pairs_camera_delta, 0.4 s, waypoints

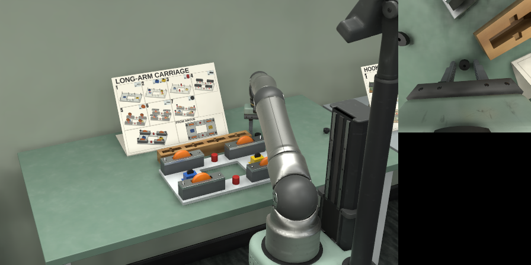R 233 5 2078, 2 89 45, -99 -3 11, 42. Base. Camera 959, -3 -89 -45

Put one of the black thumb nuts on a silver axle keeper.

position x=+0 y=+1 z=+0 rotation rx=+0.0 ry=-0.4 rz=-0.2 grip=-42 | base forward=+0 left=+0 turn_left=+0.0
